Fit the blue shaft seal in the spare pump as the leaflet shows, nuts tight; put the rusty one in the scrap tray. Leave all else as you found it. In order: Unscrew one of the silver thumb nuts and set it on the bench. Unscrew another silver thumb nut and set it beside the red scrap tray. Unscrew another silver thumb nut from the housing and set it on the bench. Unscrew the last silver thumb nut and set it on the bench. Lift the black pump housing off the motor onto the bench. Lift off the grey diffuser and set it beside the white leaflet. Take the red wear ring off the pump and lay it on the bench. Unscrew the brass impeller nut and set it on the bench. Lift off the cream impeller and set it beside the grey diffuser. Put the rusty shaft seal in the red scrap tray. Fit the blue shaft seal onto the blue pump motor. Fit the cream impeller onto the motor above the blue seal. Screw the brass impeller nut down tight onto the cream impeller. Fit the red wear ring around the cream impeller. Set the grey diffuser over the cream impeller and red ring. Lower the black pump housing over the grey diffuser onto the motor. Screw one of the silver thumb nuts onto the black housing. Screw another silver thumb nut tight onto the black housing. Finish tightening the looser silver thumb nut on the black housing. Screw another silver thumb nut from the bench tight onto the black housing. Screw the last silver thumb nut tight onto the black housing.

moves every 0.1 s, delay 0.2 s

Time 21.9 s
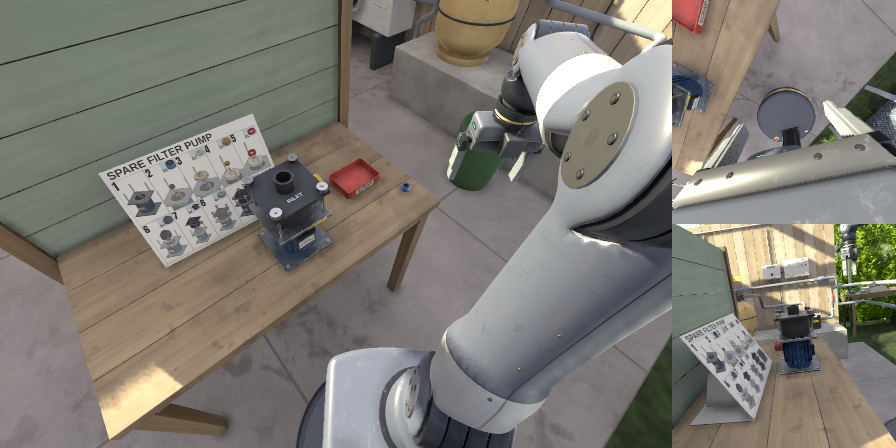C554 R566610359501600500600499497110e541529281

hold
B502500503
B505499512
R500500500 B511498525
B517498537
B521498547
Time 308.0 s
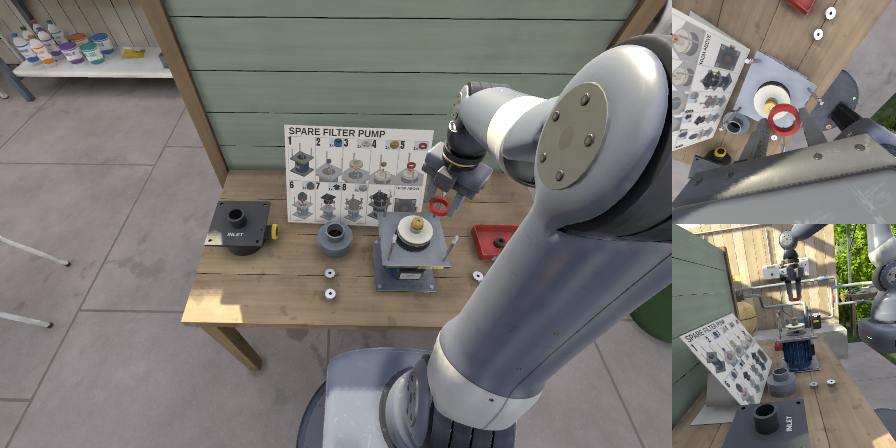C554 R548630357501600500572499430044e538530284

R499524500
R501514499
R501506499
hold
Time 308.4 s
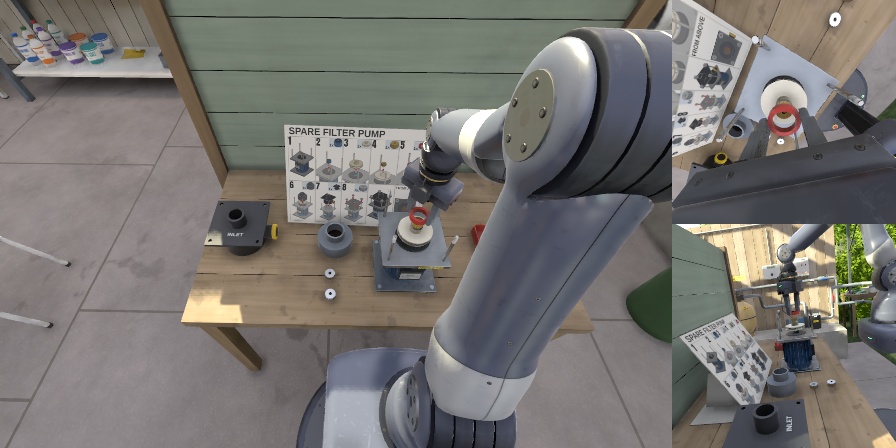C554 R543643359500600500571500429044e538532293

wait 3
R501500500
R502500501500501499500
R502501501
R501503500
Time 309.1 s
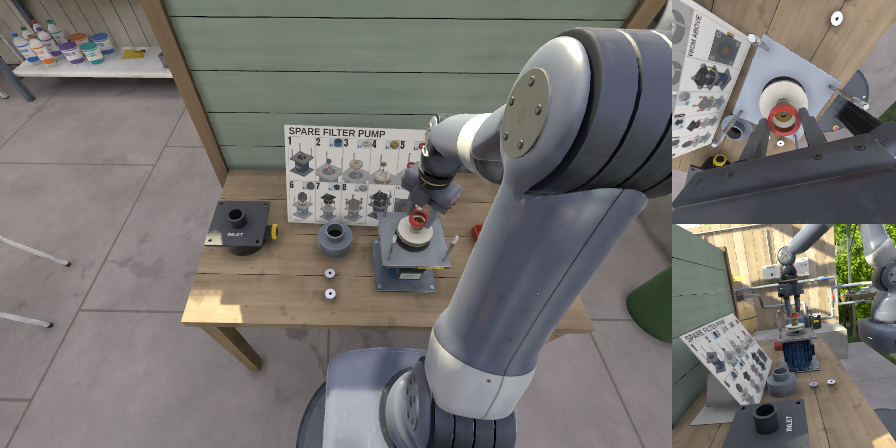C554 R543645359500600500571500429044e538533294

R501504499
R500505499
R500505499
R500505499
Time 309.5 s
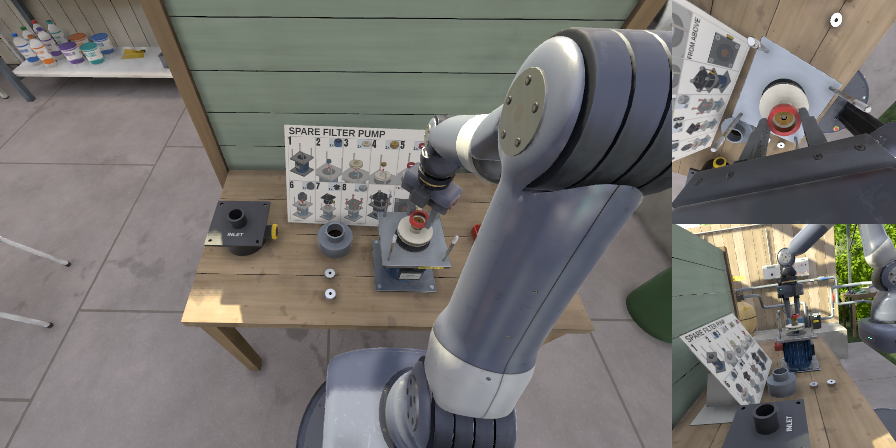C554 R543646360501600500570499429044e538533295

R501505499
R501505499
R500504500
R500503500
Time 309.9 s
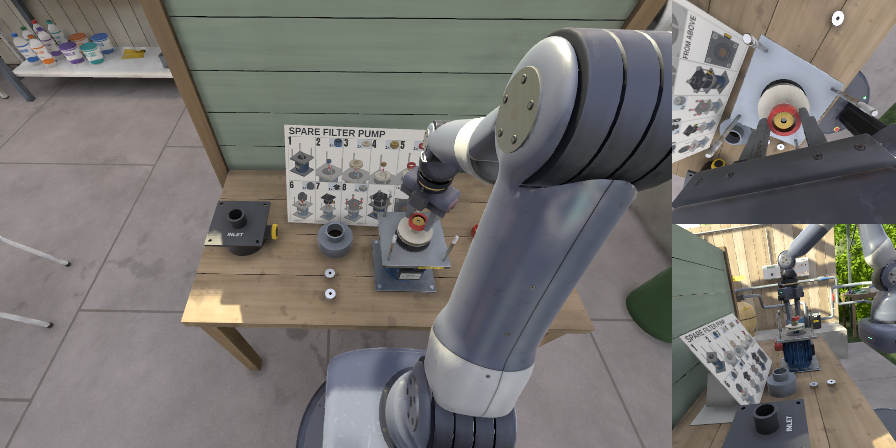C554 R543649360501600500570499429044e538534296

R500503500
R500503499
R500503499
R501504499
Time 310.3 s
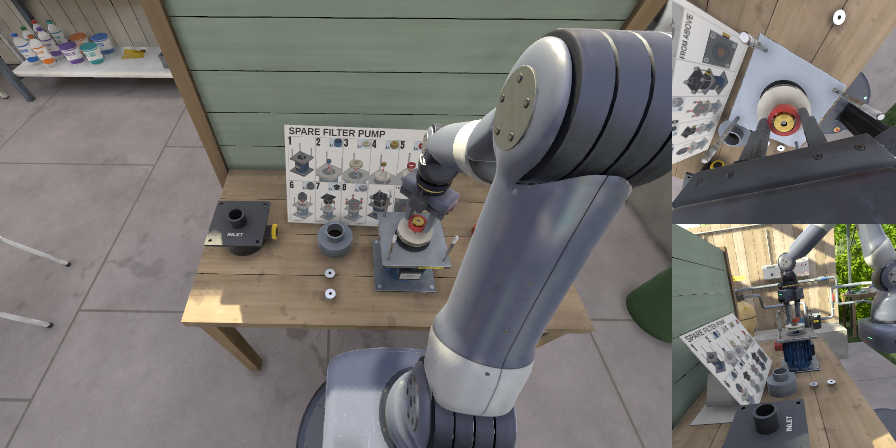C554 R543651360501600500570499429044e538534298

R501505500
R500505500
R500504500
R500503499
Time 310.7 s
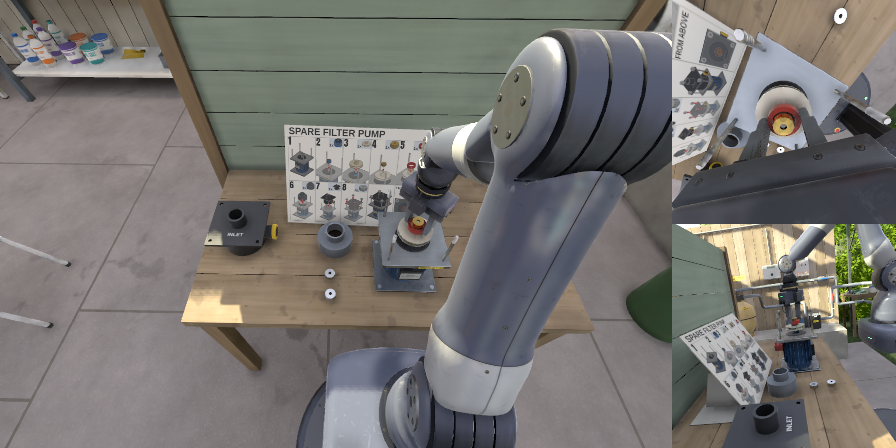C554 R543653360501600500570499429044e538535299

R501502499
R501502499
R500502499
hold
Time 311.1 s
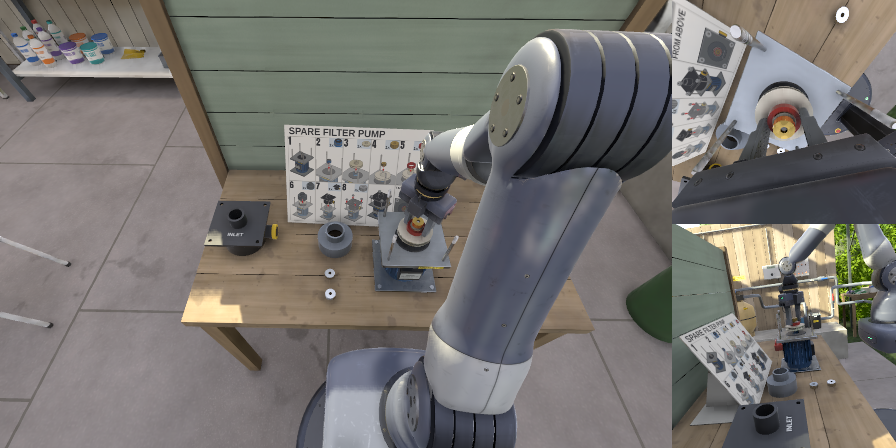C554 R543654360501600500570499429044e538535300

hold
hold
R500501499500500500518
hold
hold
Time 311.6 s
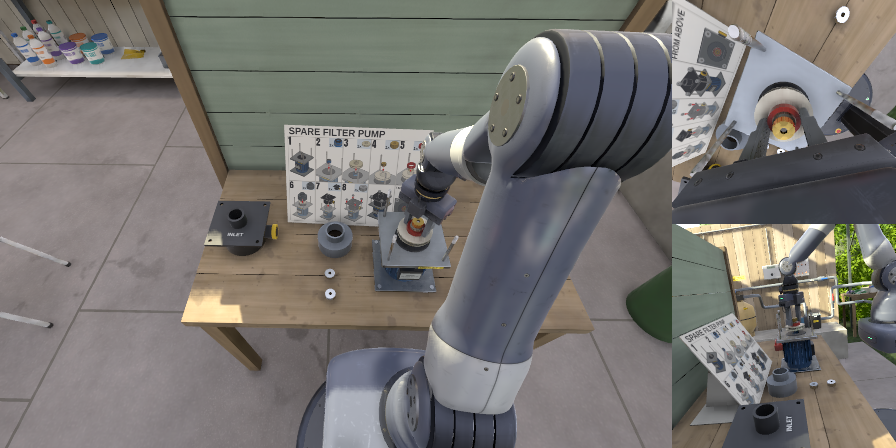C554 R543655360501600500570500429044e538535300

hold
R501494500
R501483500
R499470500500499500514
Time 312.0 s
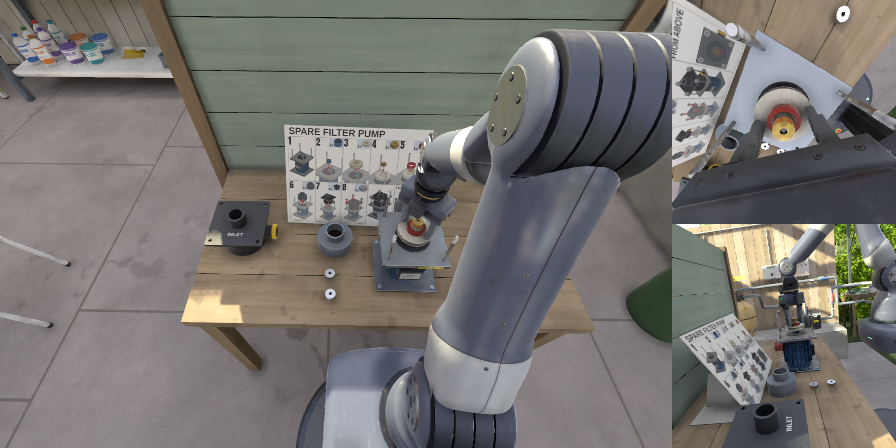C554 R543655360501600500570500429062e538536300

R497458501
R489456504500498500500
R475462509500497501500
R462476514500495501500
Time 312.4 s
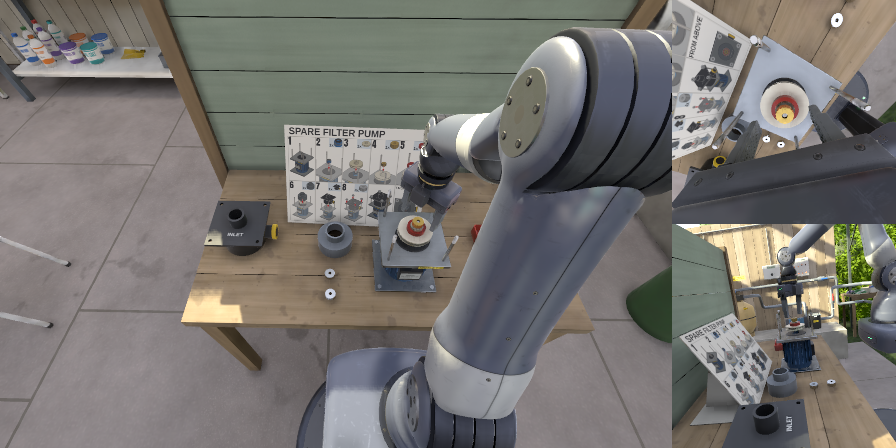C554 R543643360501600500571500429075e538532293

R453491518500494500500
R449505519499494500500
R449516519500494500500
R453526518500493500500
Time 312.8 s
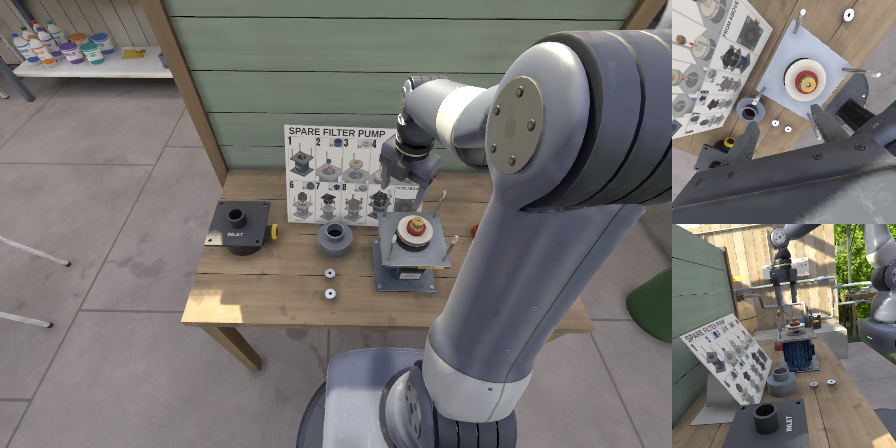C554 R527631366500600500575500434076e533532291

R458534516500493501500
R463541514500494501500
R469546512501494501500
R477550509501494501500
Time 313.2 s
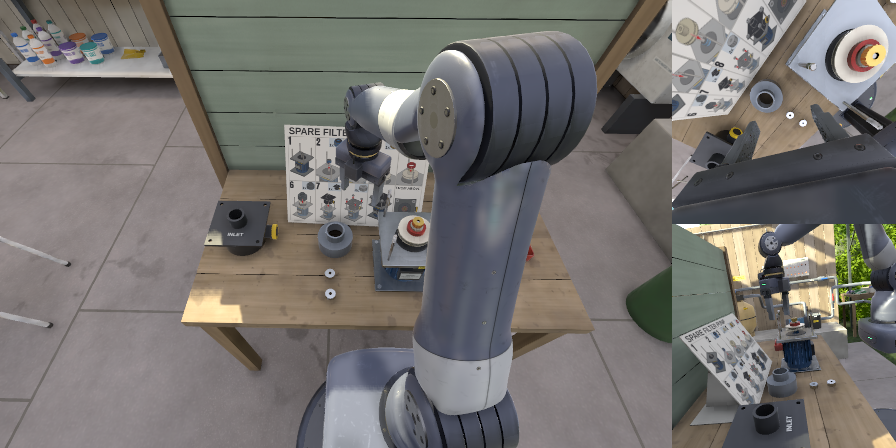C554 R506642373501600499582499442076e524538304

R483553506501494501500
R490548503500496500500
R497538501500498500500
R500524500
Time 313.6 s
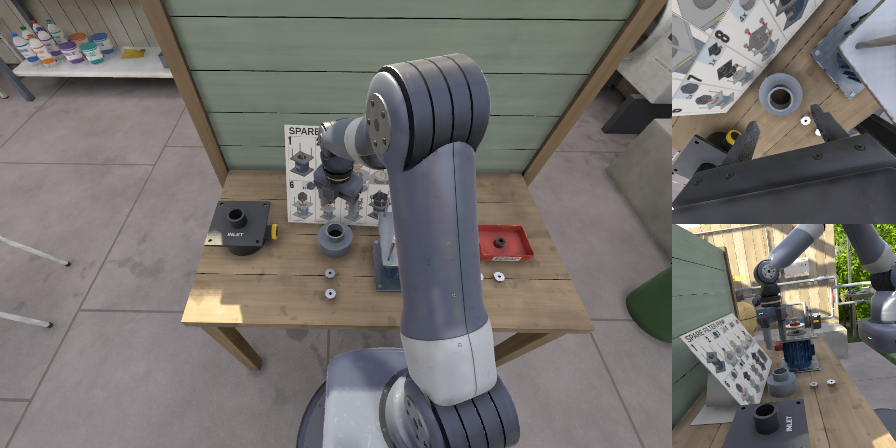C554 R494664377500600500587500450076e516549318

R501509499501499501500
hold
R501499499500500500500
hold
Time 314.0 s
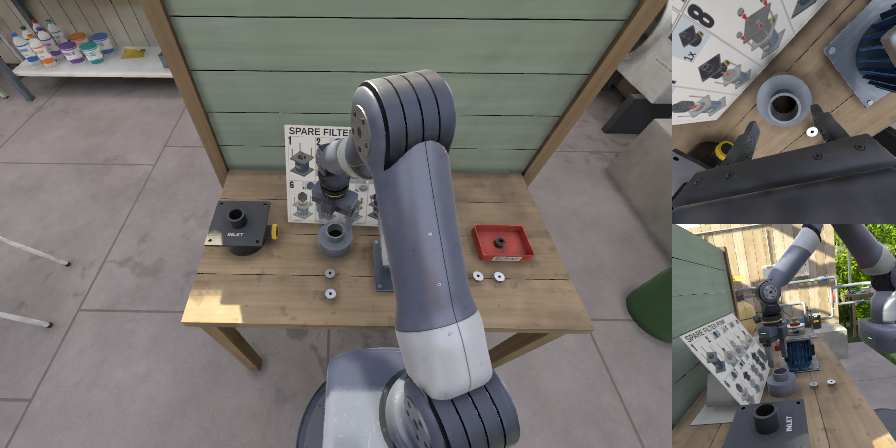C554 R493676378500600500588500452076e513555323

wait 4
R501499499
R502499498
hold
R501499499
